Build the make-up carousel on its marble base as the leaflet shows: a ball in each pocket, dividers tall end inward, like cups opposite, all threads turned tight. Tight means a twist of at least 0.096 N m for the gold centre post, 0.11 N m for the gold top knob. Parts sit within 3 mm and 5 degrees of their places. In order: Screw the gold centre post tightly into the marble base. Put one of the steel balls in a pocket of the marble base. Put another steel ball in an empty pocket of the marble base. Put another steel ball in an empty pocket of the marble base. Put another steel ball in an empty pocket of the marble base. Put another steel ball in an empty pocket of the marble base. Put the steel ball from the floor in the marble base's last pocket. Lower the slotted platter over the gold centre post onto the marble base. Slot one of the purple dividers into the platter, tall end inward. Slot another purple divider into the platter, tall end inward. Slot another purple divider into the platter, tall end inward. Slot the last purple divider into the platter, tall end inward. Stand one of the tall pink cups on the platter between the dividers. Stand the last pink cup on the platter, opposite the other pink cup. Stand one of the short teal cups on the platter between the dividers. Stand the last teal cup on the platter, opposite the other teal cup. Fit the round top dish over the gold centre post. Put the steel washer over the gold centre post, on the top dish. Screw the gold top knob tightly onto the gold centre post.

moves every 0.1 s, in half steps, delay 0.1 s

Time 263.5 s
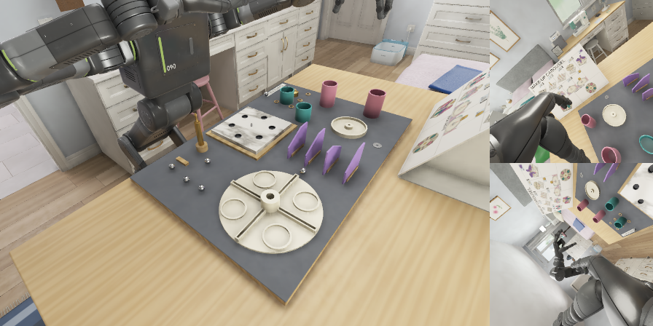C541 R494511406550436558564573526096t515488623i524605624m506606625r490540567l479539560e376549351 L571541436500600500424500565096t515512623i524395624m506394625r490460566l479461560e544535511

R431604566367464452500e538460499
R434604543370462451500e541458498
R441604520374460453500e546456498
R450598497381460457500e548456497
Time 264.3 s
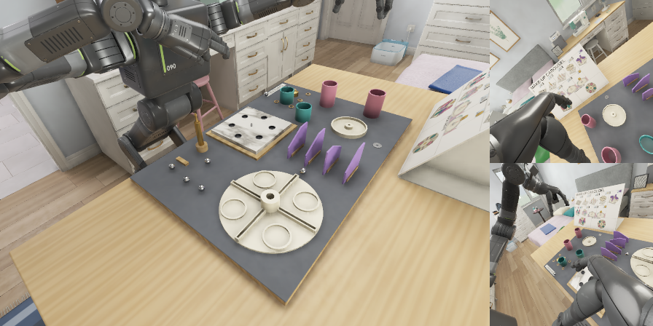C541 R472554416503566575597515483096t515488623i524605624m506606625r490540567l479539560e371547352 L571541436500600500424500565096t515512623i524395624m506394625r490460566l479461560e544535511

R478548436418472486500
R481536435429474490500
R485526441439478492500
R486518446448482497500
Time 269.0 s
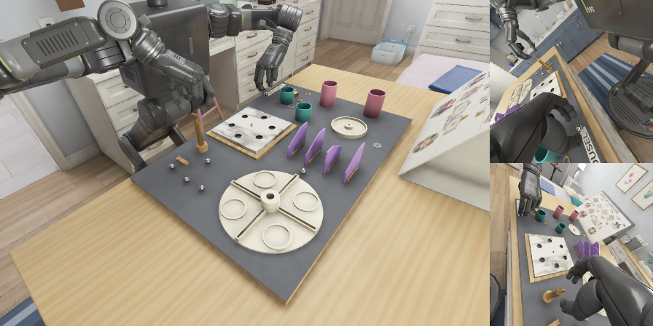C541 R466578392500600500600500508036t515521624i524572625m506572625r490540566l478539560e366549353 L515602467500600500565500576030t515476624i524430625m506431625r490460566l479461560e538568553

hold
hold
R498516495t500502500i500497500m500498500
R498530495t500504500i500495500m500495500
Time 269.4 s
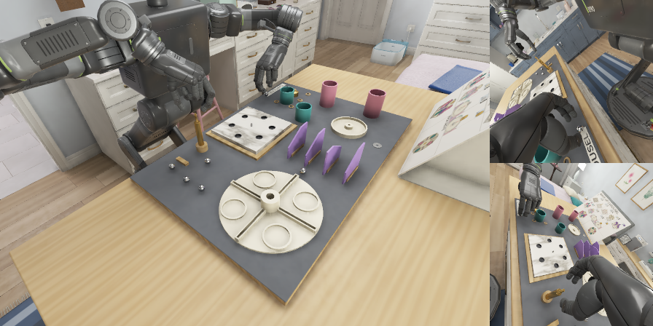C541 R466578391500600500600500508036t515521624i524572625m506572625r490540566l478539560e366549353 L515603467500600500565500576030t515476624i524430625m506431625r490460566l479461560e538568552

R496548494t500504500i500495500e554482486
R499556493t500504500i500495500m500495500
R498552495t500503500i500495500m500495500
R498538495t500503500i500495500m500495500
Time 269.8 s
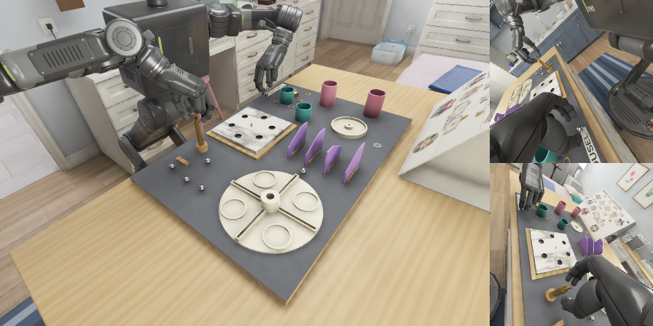C541 R466587391500600500600500508025t515526624i524566625m506566625r490540566l478539560e365551353 L515603467500600500565500576030t515476624i524430625m506431625r490460566l479461560e538568552

R496520494t500503500i500495500m500495500
Rt500504500i500494500m500495500
Ri500494500m500495500
Rt500504500i500494500m500495500
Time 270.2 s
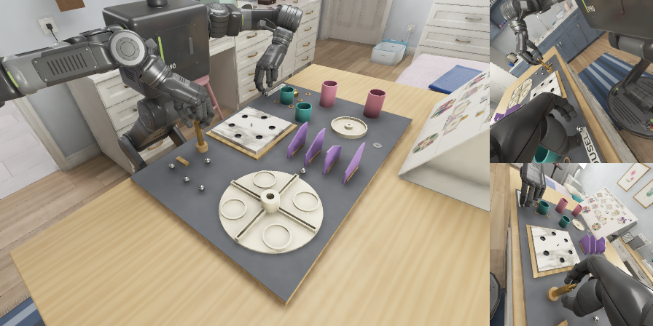C541 R466590391500600500600500508015t515529624i524560626m506560625r490540566l478539560e365552353 L515603467500600500565500576030t515476624i524430625m506431625r490460566l479461560e538568553

Rt500504500i500494500m500495500
Rt500499500i500499500m500495500
Rm500495500
R498502495t500505499i499495499m500499499l501500499
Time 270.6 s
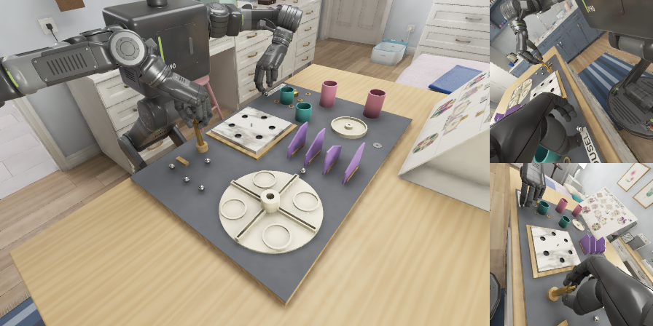C541 R466590391500600500600500508010t515530625i524557626m506554626r490540566l478539560e365552353 L515603467500600500565500576030t515476624i524430625m506431625r490460566l479461560e538568553

R498490495t501513497i498493498m500498498r500500498l501500498
R499470497t501516496i498492497m500497497r500500497l501500497
R512440504502496501500i498492497
R530422512502492501500i498491497m500495498r500500497l501500497
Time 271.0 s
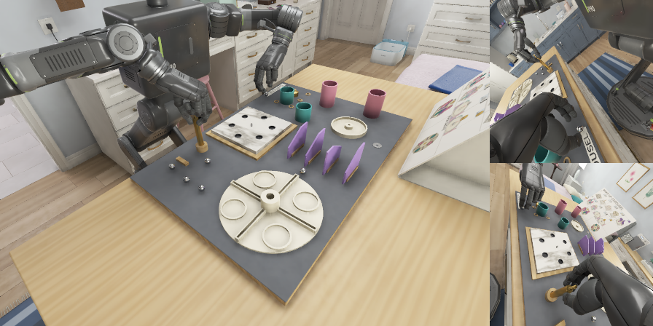C541 R467586391500600500600500508007t515532624i524556626m506554625r490540564l479539558e365551353 L515603467500600500565500576030t515476624i524430625m506431625r490460566l479461560e538568553

R564436534500484500500t502514496i498490497m500494498r500500497
R593466551500476500500t502516495i498489496m499493497l500500498e684432484
R612494562500472500500t503518494i497488495r500500497l500500498e703442496
R612508562500474500500m499493496l500500498e698452511
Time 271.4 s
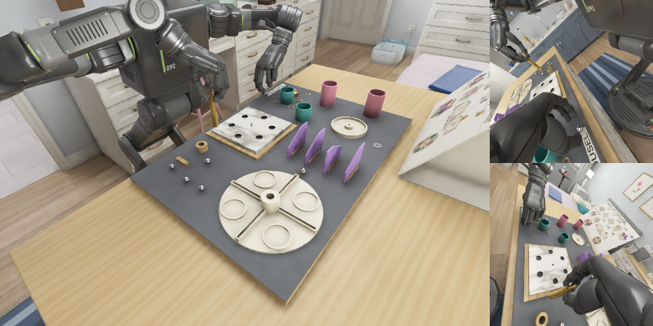C541 R481575399500600500598500520006t514532624i525555626m506553625r490540561l479540555e381544350 L515603467500600500565500576030t515476624i524430625m506431625r490460566l479461560e538568553

R598518555501478498500m500494497r500501497l500501498e679466522 Le475484546
R577526543501484498500l500501498e652478526
R547530526501490498500e615484524
R522530511501496498500
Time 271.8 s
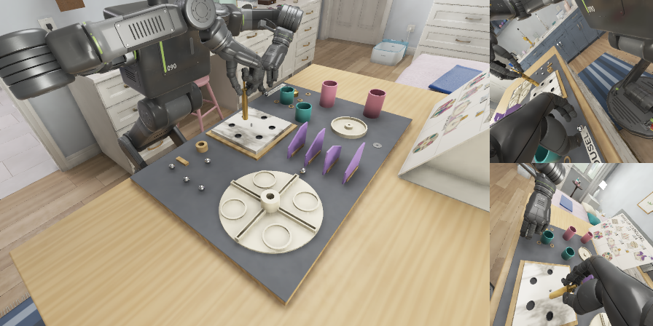C541 R499579410499600500594501533006t515533624i524556626m506553625r490541558l479540552e405541351 L515603467500600500565500576030t515476624i524430625m506431625r490460566l479461560e538567552

R504520500i497487495r499501499l500501499
hold
R497502496 L496502496
Rr500502499
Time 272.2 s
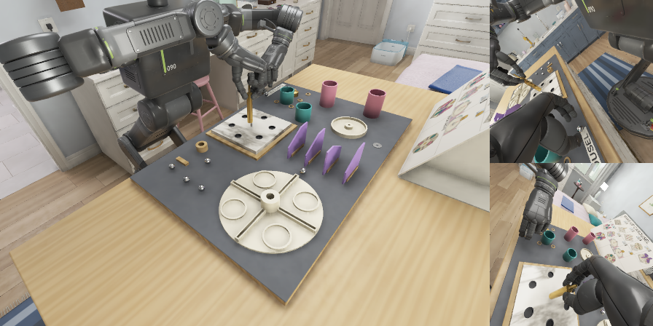C541 R501582411500600500594500534006t515533624i525556626m506553625r490542557l478542551e409542351 L515603467500600500565500576030t515476624i524430625m506431625r490460566l479461560e538568552

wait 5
R497500496501500498500
R500500496
R500502496502500496500
R500506496
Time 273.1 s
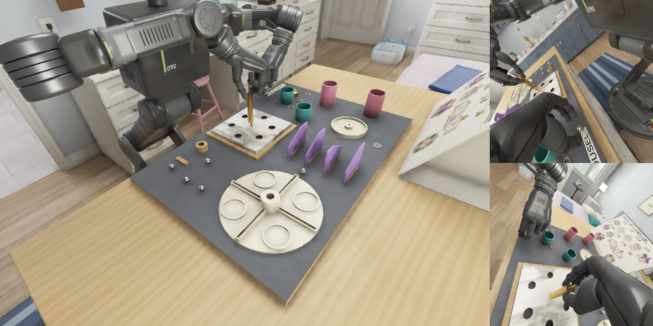C541 R501582411501600500594499533006t515533624i525556626m506553625r490543556l478542551e409542351 L515603467500600500565500576030t515476624i524430625m506431625r490460566l479461560e538568552

R497508496
hold
R496506498
R497508496t504517495i496487495m500495498
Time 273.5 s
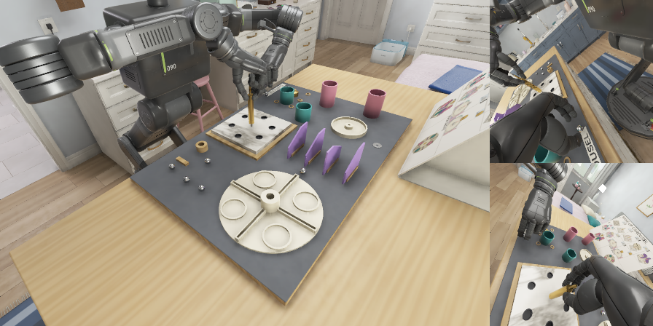C541 R502583411502600501594498533006t515533624i525556626m506553625r490543556l478542551e409543351 L515603467500600500565500576030t515476624i524430625m506431625r490460566l479461560e538568552

R497512496
R497512496
R497510496
hold
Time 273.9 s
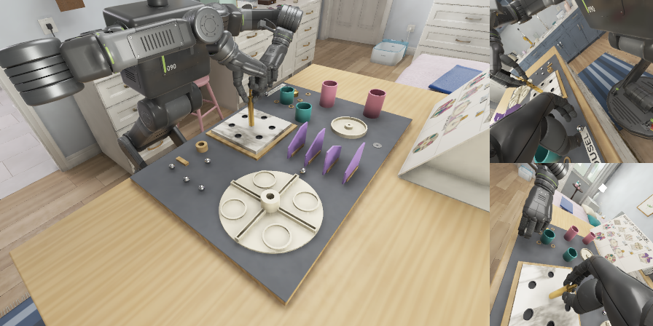C541 R502585411502600501594498533006t516533624i524556626m506553625r490543556l478542551e409544351 L515603467500600500565500576030t515476624i524430625m506431625r490460566l479461560e538568552

hold
R497504496500516500500t502515495i498487495m500496498
R497504496500536500500t501514495m500497498
R495504497499564502500t501513496i498488496e579458530
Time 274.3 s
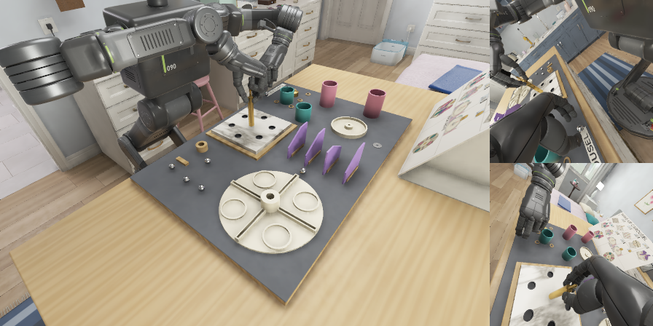C541 R502585411502600501596498527006t516533624i524556626m506553625r490543556l478542551e409544351 L515603467500600500565500576030t515476624i524430625m506431625r490460566l479461560e538568552

R495504497499586502500
R495504497500606500500t503512497
R495504497500616500500
R495504497500624500500m500497499
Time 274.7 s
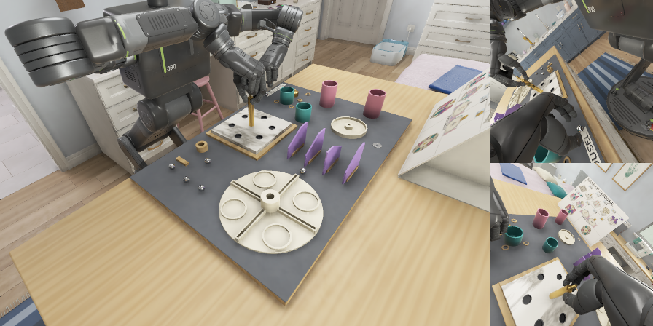C541 R501585411501600500598499478006t514533624i525555626m506554625r490543556l478542551e415537354 L515603467500600500565500576030t515476624i524430625m506431625r490460566l479461560e538568552

R495504497497628501500t504512497e658436609
R496504498497628501500e646426628
R496504500497630501500e627412645
R494504499499630502500e608414656
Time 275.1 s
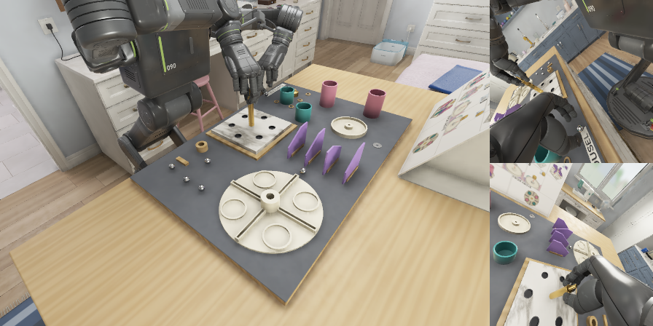C541 R501585411501600499539499408006t514533624i525555626m506554625r490543556l478542551e433526366 L515603467500600500565500576030t515476624i524430625m506431625r490460566l479461560e538567552

R496504498499628502500
R498504499499628502500t505511497e603526594
R496504498499626502500
R496504498499628502500i496489495e580538573
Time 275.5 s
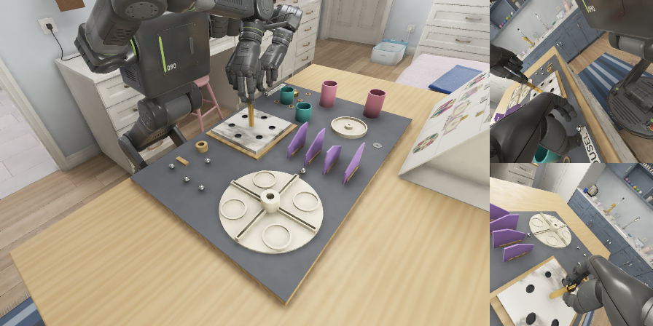C541 R501585411500600499455499411006t514533624i525555626m506554625r490543556l478542551e446518383 L515603467500600500565500576030t515476624i524430625m506431625r490460566l479461560e538568552

R496504498500628500500t506512496e565520572
R498504499500628500500
R499504497500628500500e546544529
R499504497502628501500e533560501
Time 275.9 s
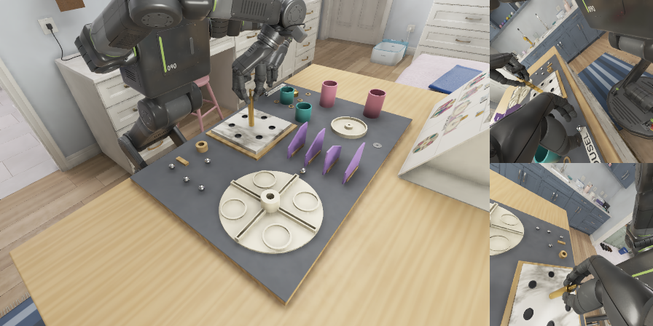C541 R501585412499600499403498476007t516533624i524556626m506554625r490543556l478542551e452523386 L515603467500600500565500576030t515476624i524430625m506431625r490460566l479461560e538568552

R498504495502628501500t503511497
R498504495503628499500
R498504495500630500500
R498504495500628500500e465502467
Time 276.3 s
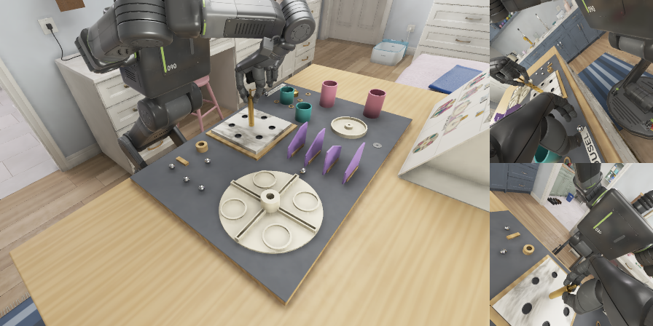C541 R501585412499600501418499558007t516533624i524556626m506553625r490543556l478542551e448530377 L515603467500600500565500576030t515476624i524430625m506431625r490460566l479461560e538568552

R498504495500630500500
R498504495501630498500
R498502495501630498500e437452487
R496502494503620499500
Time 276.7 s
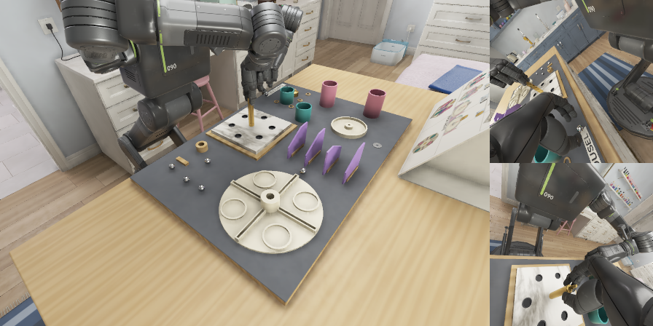C541 R502585412500600501491499600007t516533624i524556626m506553625r490543556l478542551e432528365 L515603467500600500565500576030t515476624i524430625m506431625r490460566l479461560e538568552

R496502494503608499500
R496502494503578499500
R496502496501540498500
hold
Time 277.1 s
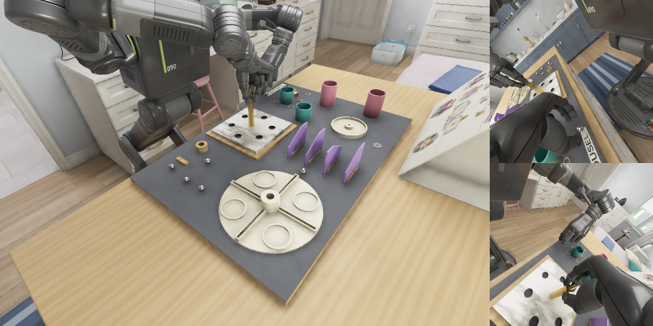C541 R502585411500600502552498585007t516533624i524556626m506553625r490543556l478542551e415519362 L515603467500600500565500576030t515476624i524430625m506431625r490460566l479461560e538568552

hold
Rt502512497i498488496m500499500
R496504496500498500500t502509498i498491497
R496504496498484499500t501503499i499497499
R495504493497462501500t500499500i499500500m500500499
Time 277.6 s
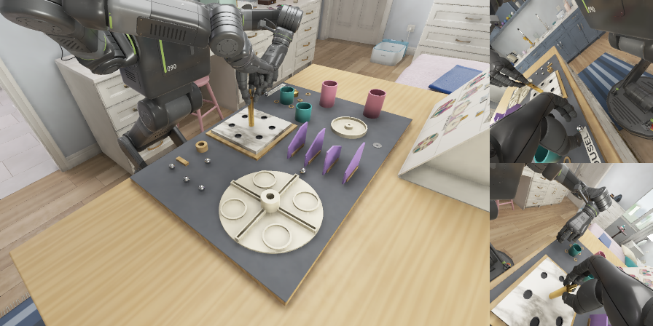C541 R502585411501600502554498584007t516533624i524556626m506553625r490543556l478542551e414518362 L515603467500600500565500576030t515476624i524430625m506431625r490460566l479461560e538568552

R495504493497426501500t500498500i499501500m500501500e603526526
R496504494497392501500t500497500i499501499m500502500e632536541
R497504496499374502500t500496500i499500499m500502500
R496504498500370500500t500496500i499501499m500504500
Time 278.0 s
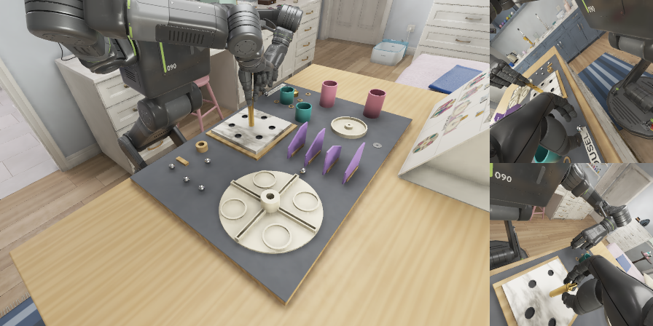C541 R502585411501600500512500599012t516531624i524561627m506555625r490543556l478542551e424524362 L515603467500600500565500576030t515476624i524430625m506431625r490460566l479461560e538568552

R496504500500368500500t500499500i500500499m500505500
R494504499500366500500t500501500
R494504499499368502500t500502500i500498498m501504500
R494502499499370502500e602502609
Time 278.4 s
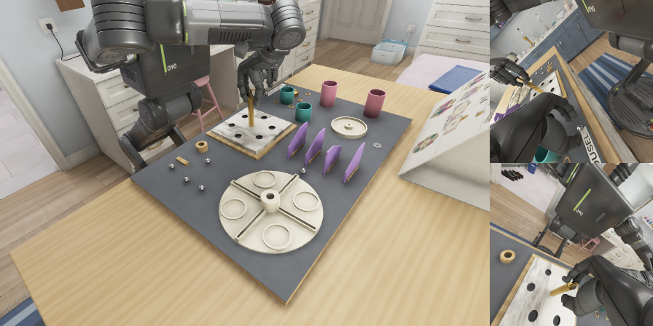C541 R502585411501600500431500573018t516529624i524563626m506560625r490543556l478542551e443531371 L515603467500600500565500576030t515476624i524430625m506431625r490460566l479461560e538568552

R496502500497370501500i500499500e581470616
R496500500498370499500m500499500e559452610
R496500500498370499500i500500501m500498500
R494502499499370502500
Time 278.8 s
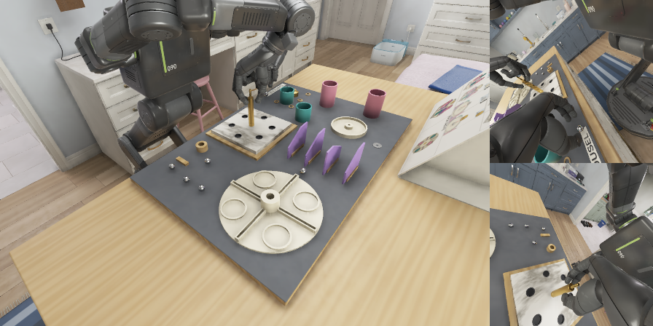C541 R502585411501600501400500504017t516530624i524562625m507562625r490543556l478542551e452526383 L515603467500600500565500576030t515476624i524430625m506431625r490460566l479461560e538568552

R495502497499372502500m500497500e525496539
R495502497500372500500e510482529
R495502497501372498500m499498500
R495500497498372499500
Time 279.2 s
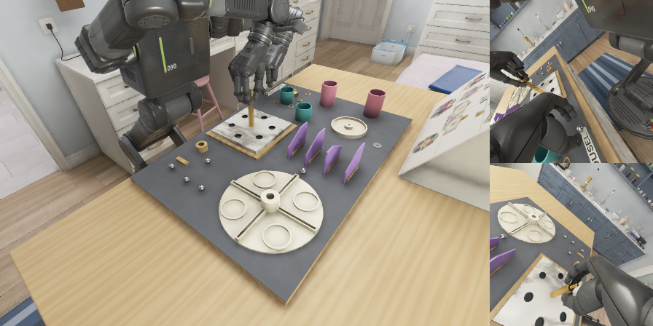C541 R501585412500600501443501418015t516530624i524562626m507560625r490543556l478542551e449522383 L515603467500600500565500576030t515476624i524430625m506431625r490460566l479461560e538568552

R496500496498370499500e481484493
R496500494500370500500
R496500494501370498500
R496502494501372498500
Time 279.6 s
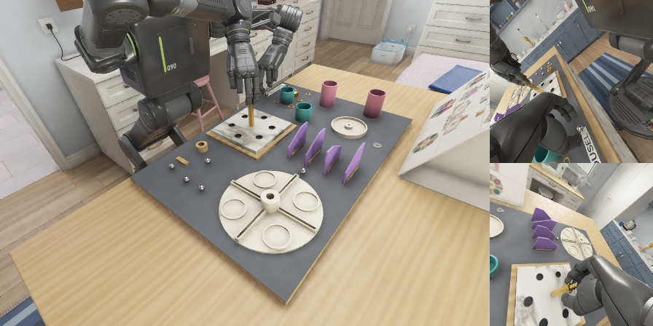C541 R501585412500600500528500404015t516530624i524562626m506559625r490543556l478542551e437519374 L515603467500600500565500576030t515476624i524430625m506431625r490460566l479461560e538567552

R496502494501372498500m501500499e453532455
R496502494500376500500
R498500495500386500500
R498500495501394498500
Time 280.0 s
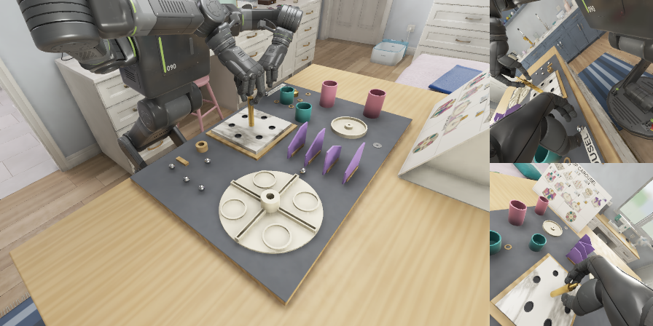C541 R501585411499600500591501459015t516530624i524562626m506559625r490543556l478542551e418527359 L515603467500600500565500576030t515476624i524430625m506431625r490460566l479461560e538568552

R498502495501400498500
R498502495501404498500
R497502496501420498500e547518508
R497502496501454498500
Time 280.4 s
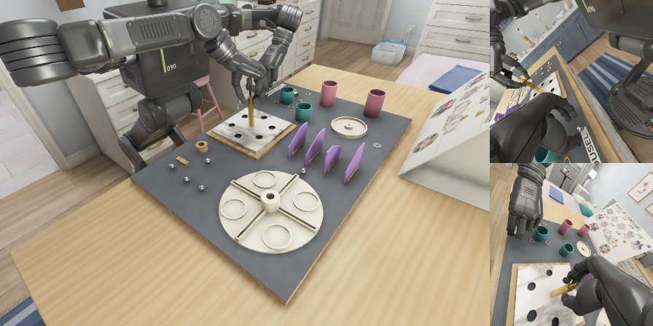C541 R501585411500600500597500526015t516530624i524562626m507559625r490543556l478542551e409539352 L515603467500600500565500576030t515476624i524430625m506431625r490460566l479461560e538568553

Rm499500501
hold
hold
hold
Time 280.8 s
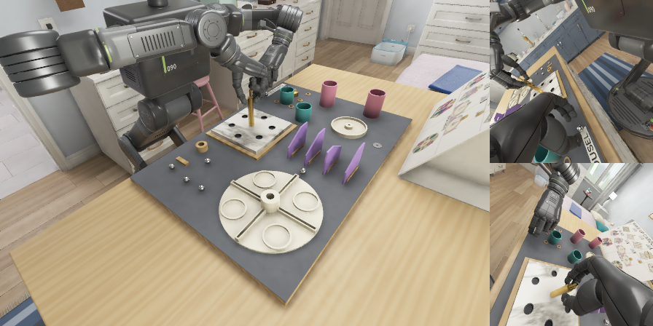C541 R501585411500600500589500545015t516530624i524562626m506559625r490543556l478542551e408541351 L515603467500600500565500576030t515476624i524430625m506431625r490460566l479461560e538568552

hold
R497502496500516500500t499504500i500493499m501495500r500497510l501498508
R497502496500536500500t499505500
R496500498500562500500t499505500i500498499m500497499
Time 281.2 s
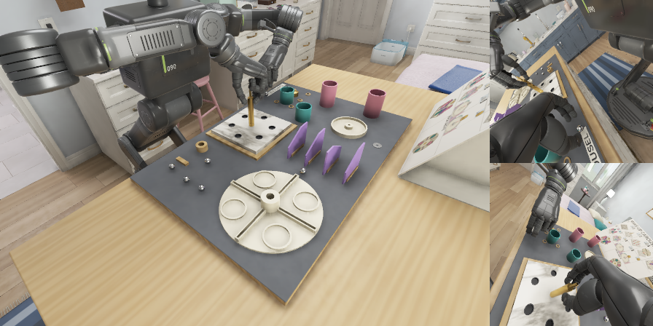C541 R501585411500600500592500539012t516532624i524560626m506558626r490541560l479540555e408540352 L515603467500600500565500576030t515476624i524430625m506431625r490460566l479461560e538568552

R494502499499580502500t499505500m500500499e575440537
R494502499500594500500t501504499i499496499m499496498
R496502498500604500500t502507497i499493498m500492497r500500498l500500498
R496502498500614500500t503509496i498491498m499489496r500500497
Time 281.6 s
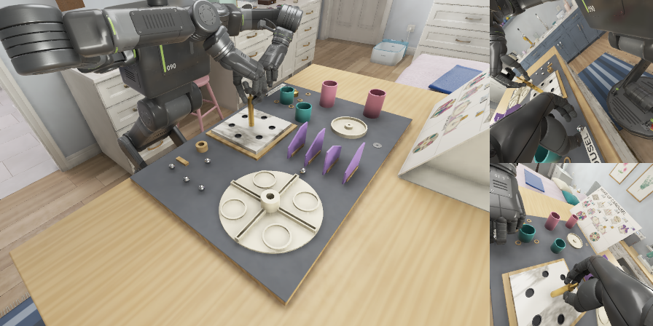C541 R501585411500600500599500486009t514535625i524559626m506558626r490540566l479539559e411533354 L515603467500600500565500576030t515476624i524430625m506431625r490460566l479461560e538567552

R496500498500624500500t502510497m500491497l501500497
R496500500497628501500r500500497
R497500501497630501500m500494497r500500497l501501498e652452626
R497500501497632501500l500500498e640462632
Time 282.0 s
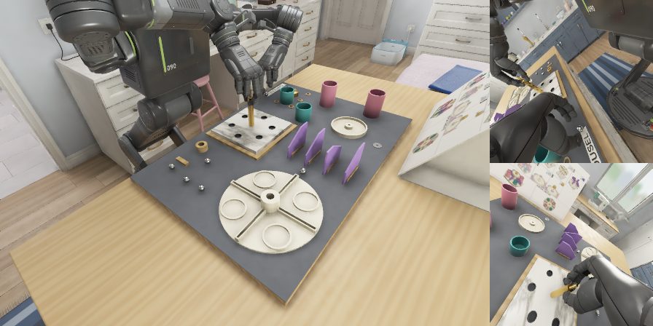C541 R501585411500600501556501417008t515534624i524558626m507556626r490540562l479540556e428523365 L515603467500600500565500576030t515476624i524430625m506431625r490460566l479461560e538567552

R497502501499632502500r500500497l500500498e619458639
R498500499499632502500e605474630
R500500500500632500500r500501497l500500498e603528594
R501500498500630500500e595560565
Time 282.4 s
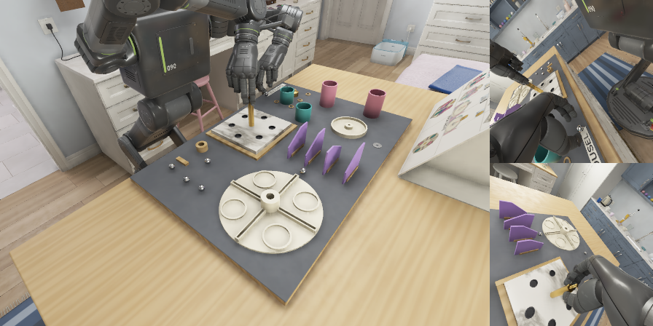C541 R501585411500600500471500404008t515534624i524558626m507556626r490540559l479540554e443516382 L515603467500600500565500576030t515476624i524430625m506431625r490460566l479461560e538568552

R500502496500630500500e580548564
R500502496499630502500m499492497r500501498l500501498e565526568
R500500496500630500500
R500500496500632500500e541548520
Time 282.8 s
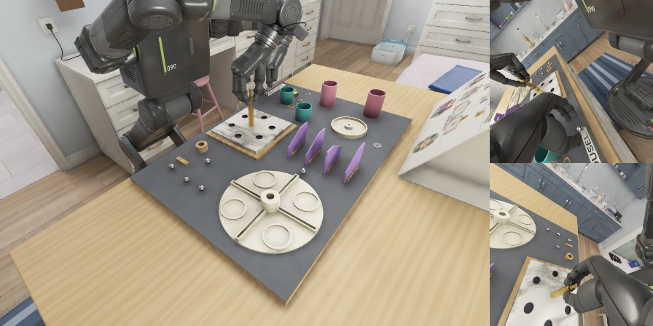C541 R501585411500600500408500461008t514534624i524558626m506557626r490541557l478540552e451523385 L515603467500600500565500576030t515476624i524430625m506431625r490460566l479461560e538568552

R498502495500632500500r499502499l500501499
R499502493502630501500
R499502493501630498500
R499502493501632498500
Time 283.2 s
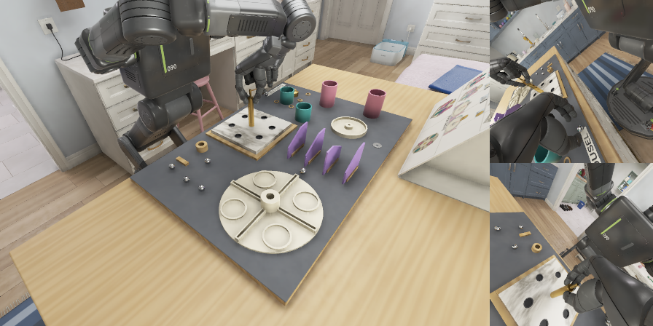C541 R502585411500600500411500546007t515535624i524558626m506556626r490543556l478542551e449529379 L515603467500600500565500576030t515476624i524430625m506431625r490460566l479461560e538568552

R497500492501634498500
R497500492503634499500
R496502494501632498500
R496502494501630498500
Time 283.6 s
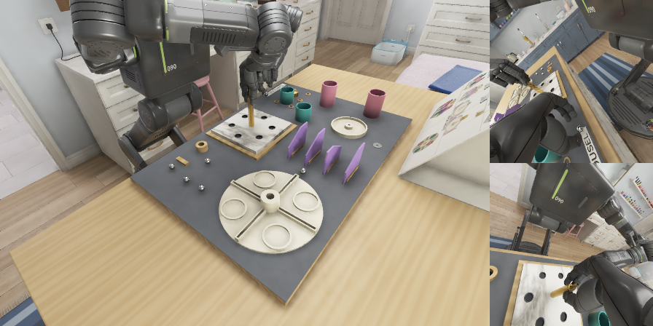C541 R502585411500600499469501595007t515535624i524558626m506556626r490543556l478542551e434527367 L515603467500600500565500576030t515476624i524430625m506431625r490460566l479461560e538568552

R496500494501616498500 L496502496
R496500494503596499500
R496500494503560499500
R496500494501526498500
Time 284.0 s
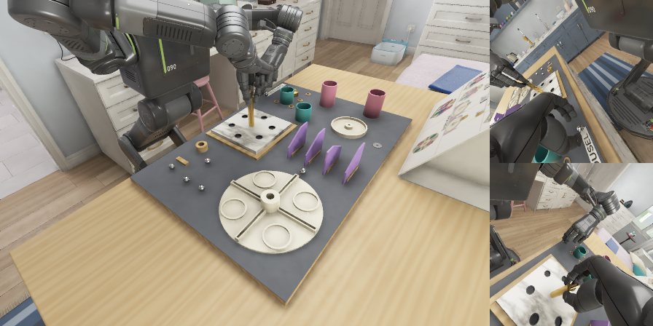C541 R501585411499600500550500587007t515535624i524558626m506556626r490543556l478542551e417519363 L515603467500600500565500576030t515476624i524430625m506431625r490460566l479461560e538568552

hold
hold
R496500494500484500500t501508498i499494498m500495498
R498500495500462500500t500503499i500498499m500498499
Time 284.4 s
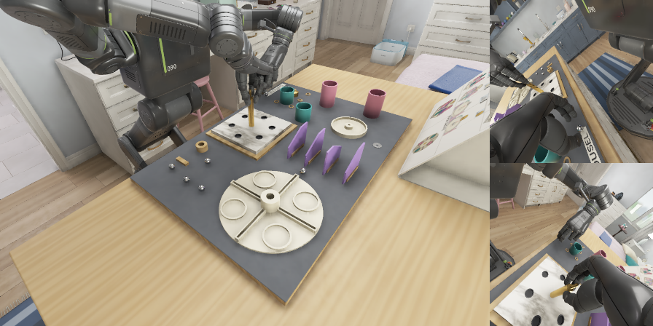C541 R501585411500600500554500584007t515535624i524558626m506556626r490543556l478542551e414517363 L515603467500600500565500576030t515476624i524430625m506431625r490460566l479461560e538568552

R498502495500424500500t500499500i500501500m500501500e602530524
R497502496500392500500t499498500
R498502499500372500500t499497500i499501500m500502500
R498502499500368500500t500497500i499501499m500502499
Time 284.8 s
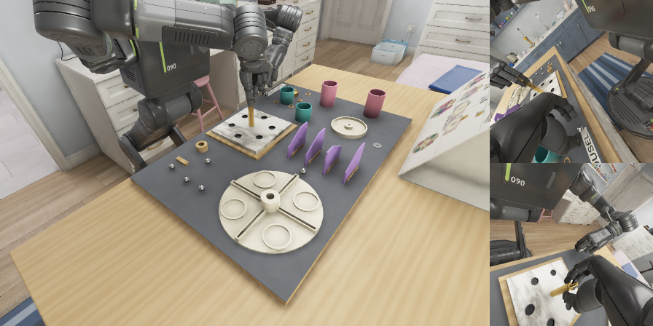C541 R502585411500600500502500600011t516534624i524562627m506558627r490543556l478542551e424524363 L515603467500600500565500576030t515476624i524430625m506431625r490460566l479461560e538568552

R498502499500368500500t500496500i499502499m500504499
R496502500500370500500t500498500i500502499m500504500e632518603
R496502500499370502500m500503500
R496502500497370501500
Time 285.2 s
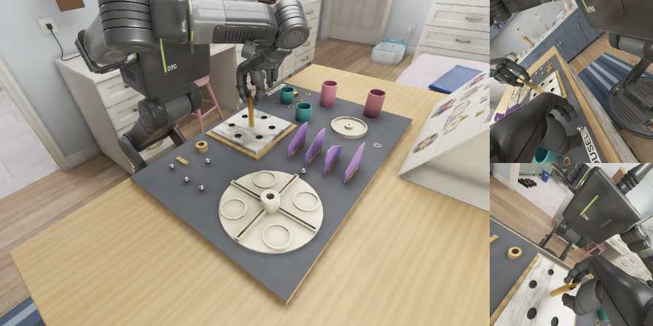C541 R502585411501600501431500572017t515530624i523564626m506561626r490543556l478542551e443531372 L515603467500600500565500576030t515476624i524430625m506431625r490460566l479461560e538568552

R495500502498370499500m500499500e578478608
R493502501498370499500i500499500m500499500e559458605
R492500498498370499500m500501500r500499501l500499501
R492504498497370501500r500499502
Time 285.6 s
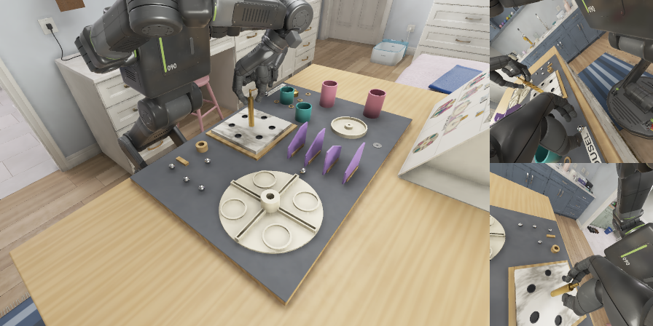C541 R502585411501600501400501492018t515530624i524565626m506562626r490543556l478542551e452526383 L515603467500600500565500576030t515476624i524430625m506431625r490460566l479461560e538567552

R495502497499370502500t500501500r500499504l501499503e525496539
R495502497500372500500r500499503l501499503e512484530
R495502497500372500500i500499500m501500499r500498507l501499506
R495500497498372499500r500499505
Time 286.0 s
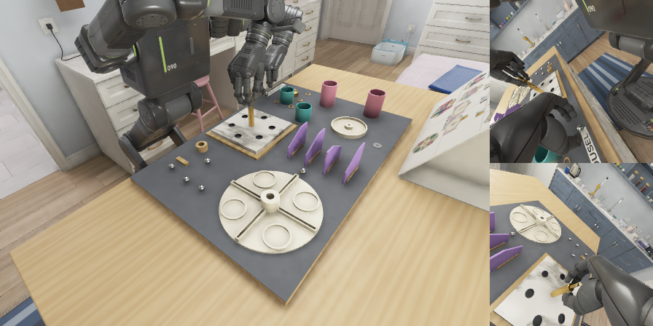C541 R501586412500600501452501412018t515531624i524564626m506564626r490541559l478540554e449522383 L515603466500600500565500576030t515476624i524430625m506431625r490460566l479461560e538568552

R496500496498370499500r500499505e481484493
R496500494501370498500l500500502
R495500493500370500500r500500502
R495502493500370500500m500499500
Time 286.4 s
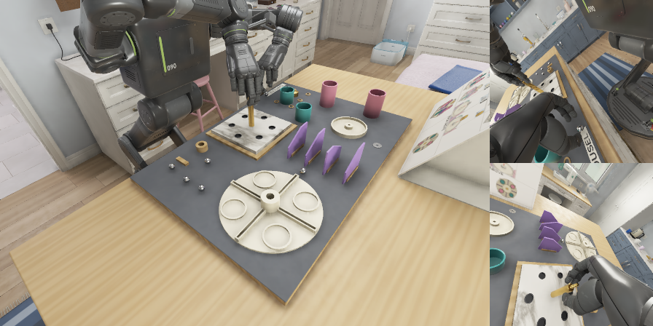C541 R501585412500600500527500404017t515531624i524563626m507563625r490540565l478539558e437519374 L515603467500600500565500576030t515476624i524430625m506431625r490460566l479461560e538568552

R496502494501372498500l501500501e452530454
R497502492503376499500
R497500492503386499500
R499500493501396498500
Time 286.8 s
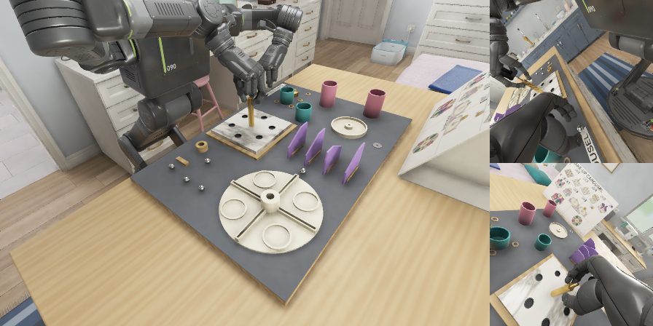C541 R500585411499600500595501468017t515531624i524563626m507563625r490540566l479539559e418527359 L515603467500600500565500576030t515476624i524430625m506431625r490460566l479461560e538568552

R501502494503402499500
R501502494503408499500
R499502493503420499500
R498502495503452499500
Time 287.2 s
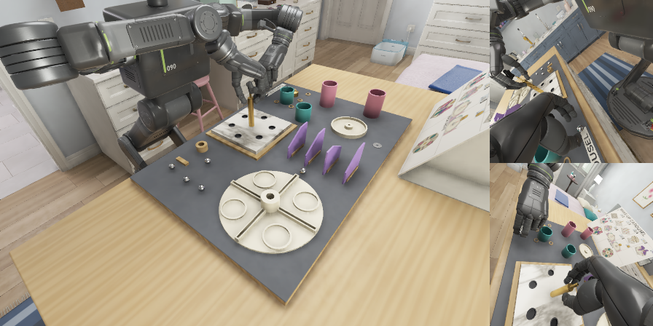C541 R501585411500600499597500525017t515531624i524563626m507562625r490540566l479539559e409538352 L515603467500600500565500576030t515476624i524430625m506431625r490460566l479461560e538568552

hold
hold
hold
hold
R497502496500516500500t500501500i500498500e552462521
